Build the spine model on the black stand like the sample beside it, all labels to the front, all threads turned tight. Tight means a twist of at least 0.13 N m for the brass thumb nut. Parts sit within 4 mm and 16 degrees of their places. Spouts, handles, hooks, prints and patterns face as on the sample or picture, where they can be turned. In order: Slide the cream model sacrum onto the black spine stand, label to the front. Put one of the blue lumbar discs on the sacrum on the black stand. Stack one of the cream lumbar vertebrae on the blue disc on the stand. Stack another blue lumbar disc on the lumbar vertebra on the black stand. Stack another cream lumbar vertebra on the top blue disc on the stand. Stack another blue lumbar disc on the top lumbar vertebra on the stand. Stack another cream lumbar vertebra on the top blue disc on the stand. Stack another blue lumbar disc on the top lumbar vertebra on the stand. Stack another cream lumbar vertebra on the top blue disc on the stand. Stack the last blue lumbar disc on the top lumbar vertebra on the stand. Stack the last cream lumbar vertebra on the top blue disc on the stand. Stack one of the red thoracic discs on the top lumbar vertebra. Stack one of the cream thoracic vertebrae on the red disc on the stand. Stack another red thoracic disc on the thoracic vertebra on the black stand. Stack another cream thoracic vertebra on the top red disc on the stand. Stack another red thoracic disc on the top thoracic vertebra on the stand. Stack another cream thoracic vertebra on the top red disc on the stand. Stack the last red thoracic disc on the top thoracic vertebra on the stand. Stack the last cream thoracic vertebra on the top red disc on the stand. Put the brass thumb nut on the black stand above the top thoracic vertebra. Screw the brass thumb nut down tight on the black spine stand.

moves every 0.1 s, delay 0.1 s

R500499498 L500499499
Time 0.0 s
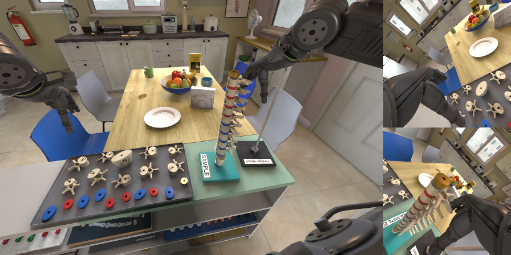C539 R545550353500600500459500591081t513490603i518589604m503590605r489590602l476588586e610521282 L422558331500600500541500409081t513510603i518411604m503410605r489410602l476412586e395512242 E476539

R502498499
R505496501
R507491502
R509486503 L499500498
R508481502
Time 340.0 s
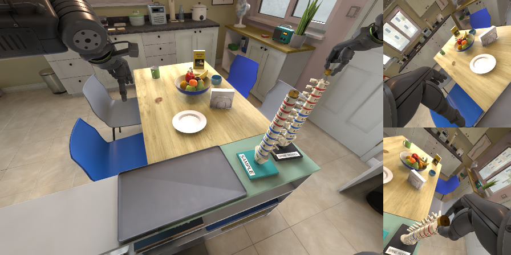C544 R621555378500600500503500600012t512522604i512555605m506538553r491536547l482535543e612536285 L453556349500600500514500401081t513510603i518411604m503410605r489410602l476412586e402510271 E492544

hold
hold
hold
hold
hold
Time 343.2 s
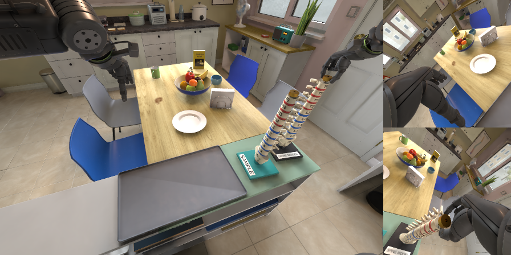C544 R622561379499600500505500600017t506519604i518560605m506538555r491535550l481534545e614538284 L453556349500600500514500401081t513510603i518411604m503410605r489410602l476412586e403510271 E492544

Rt498509500i502492499
Rt506511499i496490498l500500501
Rt508511499i493489497r500500501
Rt509506500i494492498m500500501
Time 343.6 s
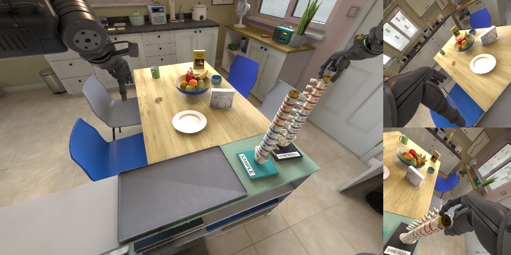C544 R622561379499600500505500600004t498528604i527551605m506538557r491535551l482534546e614538284 L453556349500600500514500401081t513510603i518411604m503410605r489410602l476412586e403510271 E492544

Rt509506500
Rt510506499i495493497
Rt510506498i494493497
Rt511507498i494493497
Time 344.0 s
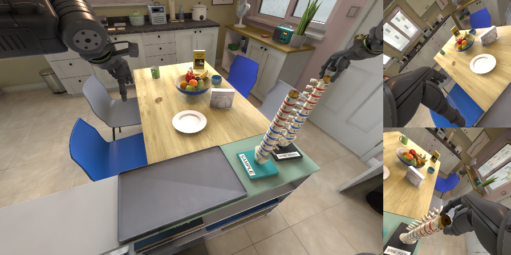C544 R622561379499600500505500600005t500527604i524552605m506537558r491535552l482534547e614538284 L453556349500600500514500401081t513510603i518411604m503410605r489410602l476412586e403510271 E492544

Rt511508498i493492497
Rt511509497l501500501
Rt510510497i495491497
Rt509511497
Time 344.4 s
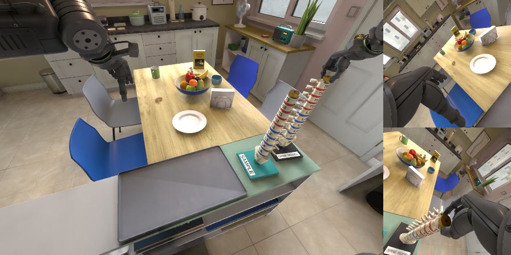C544 R622561379499600500505500600012t507523605i517556605m506538558r491535552l482534547e614538284 L453556349500600500514500401081t513510603i518411604m503410605r489410602l476412586e403510271 E492544

Rt504500500i497500500
R498499498t502497500i499503500
Rt500496500i500504500
Rt496498499i504502499
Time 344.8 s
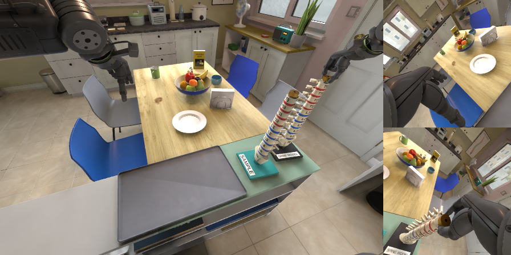C544 R622561379499600500505500600015t512520605i512559606m506538558r491535552l482534548e614538284 L453556349500600500514500401081t513510603i518411604m503410605r489410602l476412586e402510271 E492544

Rt490501500i510499500
Rt486505500i513495500
Rt488507500i512493500
Rt495509499i505492499
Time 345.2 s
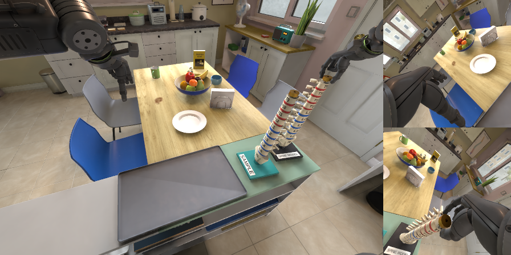C544 R622561379499600500505500600016t503520605i522559605m506538558r491535552l482534548e614538284 L453556349500600500514500401081t513510603i518411604m503410605r489410602l476412586e403510271 E492544

Rt503510499i498491498
Rt508511499i494489498
Rt509507500i494492498
Rt510506500
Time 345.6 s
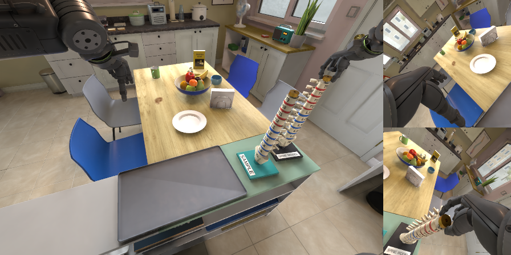C544 R622561379499600500505500600003t498528604i526551605m506538558r491535552l482534548e614538284 L453556349500600500514500401081t513510603i518411604m503410605r489410602l476412586e403510271 E492544

Ri495493497
Rt510507499i495493497
Rt510507498i494493497
Rt510508497i493492497
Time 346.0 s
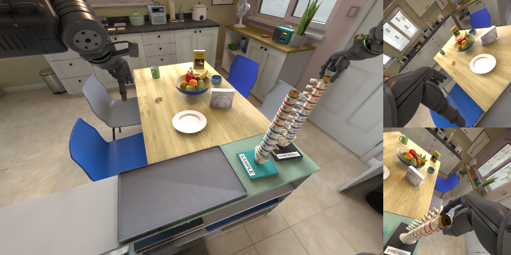C544 R622561379499600500505500600007t502526605i523553605m506538558r491535552l482534548e614538284 L453556349500600500514500401081t513510603i518411604m503410605r489410602l476412586e403510271 E492544

Rt510508497i493492497
Rt510509497i495491497
Ri497490497
Rt503500500i497500500
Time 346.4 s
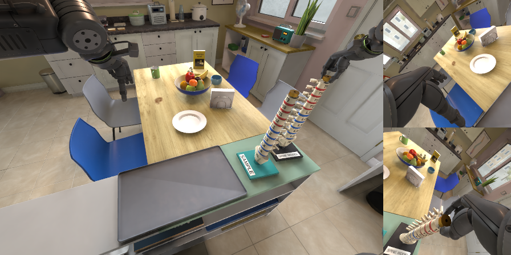C544 R622561379499600500505500600012t509523604i515556605m506538558r491535552l482534548e614538284 L453556349500600500514500401081t513510603i518411604m503410605r489410602l476412586e403510271 E492544

Rt501498500i498503500
Rt500496500i499504500
Rt498497500i502503500
Rt493499500i508501500
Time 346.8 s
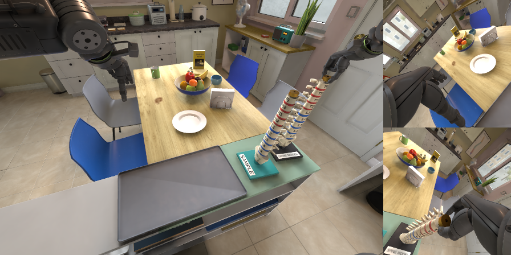C544 R622561379499600500505500600015t511520604i512559605m506538558r491535552l482534548e614538284 L453556349500600500514500401081t513510603i518411604m503410605r489410602l476412586e403510271 E492544

Rt488503500i513497500
Rt486507500i513493500
Rt492508499i508492499
Rt500509499i501491499
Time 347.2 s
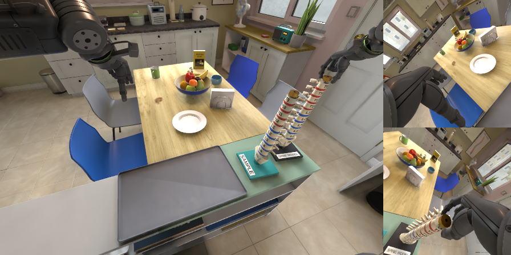C544 R622561379499600500505500600014t500521605i525558605m506538558r491535552l482534548e614538284 L453556349500600500514500401081t513510603i518411604m503410605r489410602l476412586e403510271 E492544

Rt507511499i495490498
Rt508510499i493490497
Rt509506500i495493498
Ri495493498
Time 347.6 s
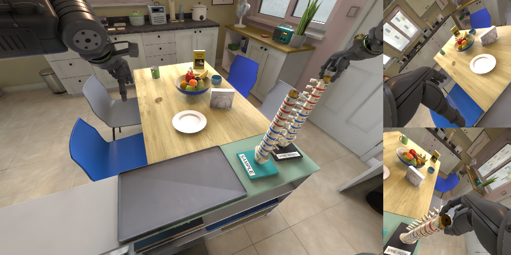C544 R622561379499600500505500600003t499528604i525551605m506538558r491535552l482534548e614538284 L453556349500600500514500401081t513510603i518411604m503410605r489410602l476412586e403510271 E492544

Rt510506499i495494497
Rt510506498i494493497
Rt510507498i494493497
Rt510508497i494492497
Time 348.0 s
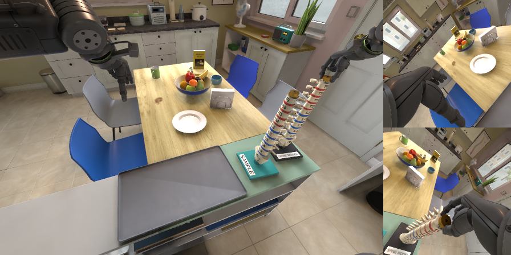C544 R622561379499600500505500600007t503526604i522553605m506538558r491535552l482534548e614538284 L453556349500600500514500401081t513510603i518411604m503410605r489410602l476412586e403510271 E492544

Rt510509497i495492497
Rt509510497i496491497
hold
Rt502499500i497502500
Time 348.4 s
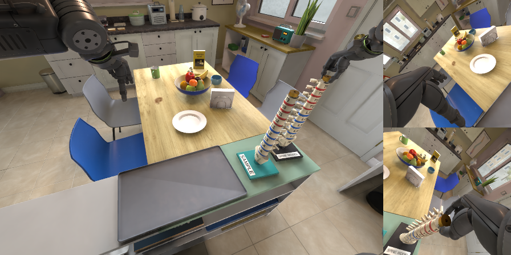C544 R622561379499600500505500600011t510523604i515556605m506538558r491535552l482534548e614538284 L453556349500600500514500401081t513510603i518411604m503410605r489410602l476412586e403510271 E492544

Rt501496500i499504500
Rt499496500i500504500
Rt495498500i505502500
Rt489501500i510498500
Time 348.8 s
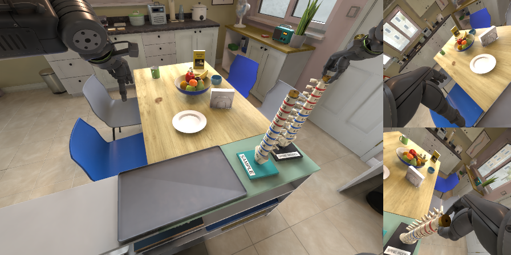C544 R622561379499600500505500600016t512520604i513559605m506538558r491535552l482534548e614538284 L453556349500600500514500401081t513510603i518411604m503410605r489410602l476412586e403510271 E492544

Rt486505500i513495500
Rt489508500i510493500
Rt497509499i504492499
Rt505511499i498490498
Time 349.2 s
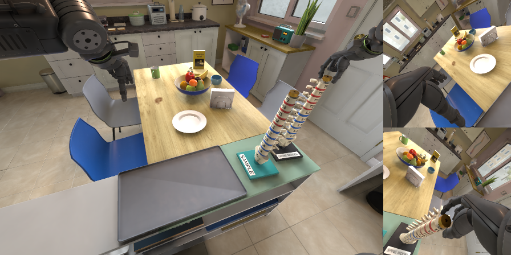C544 R622561379499600500505500600012t498522605i526556605m506538558r491535552l482534548e614538284 L453556349500600500514500401081t513510603i518411604m503410605r489410602l476412586e403510271 E492544

Rt509511499i494489498
Rt509506500i494492498
Rt509505500i495493498
Rt509505499i495493497
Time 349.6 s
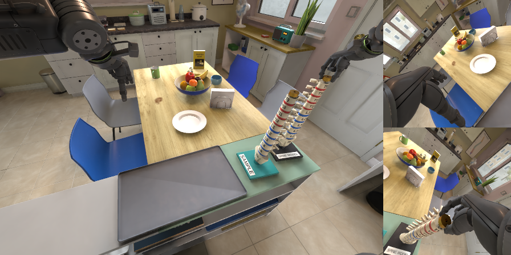C544 R622561379499600500505500600003t499529604i525551605m506538558r491535552l482534548e614538284 L453556349500600500514500401081t513510603i518411604m503410605r489410602l476412586e403510271 E492544

Rt510506499i495493497
Rt510507498i494493497
Rt511507498i494493497
Rt511508497i494492497
